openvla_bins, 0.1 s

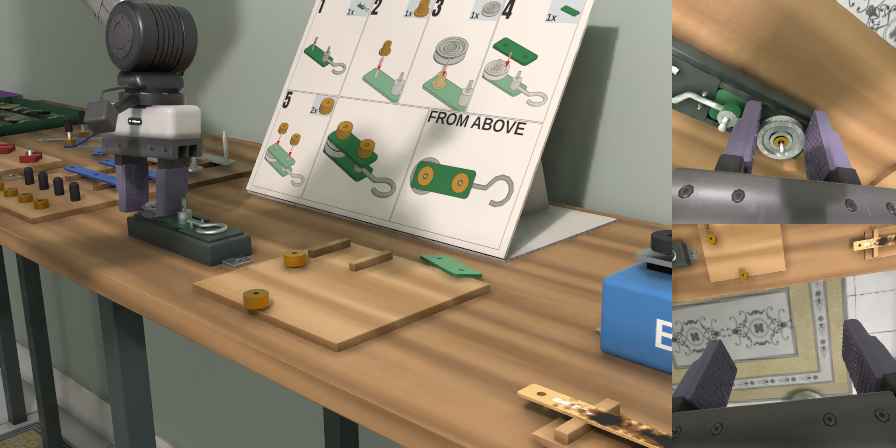R -85 -171 550, 31 79 53, 69 20 -70, 94. L -197 -24 1007, -3 99 15, -88 -10 47, 40. Camera 291, -4 -96 -28

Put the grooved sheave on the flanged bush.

128 128 128 128 128 128 255 128 128 128 128 128 128 149
